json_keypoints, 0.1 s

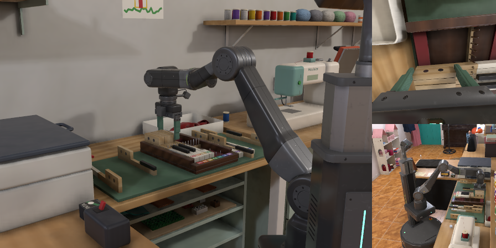R 555 416 74, 0 0 -100, -76 -65 0, 89. Base. Camera -905 351 469, 97 0 -24, 0 -100 0
{"arm": {"points": [554.6, 416.2, 194.3, 596.4, 451.6, 74.3, 513.8, 380.2, 74.2]}, "base": [0.0, 0.0, 0.000]}

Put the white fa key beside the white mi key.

{"arm": {"points": [554.6, 416.2, 194.4, 600.0, 454.7, 74.4, 509.9, 376.8, 74.5]}, "base": [-0.2, -0.2, 0.000]}
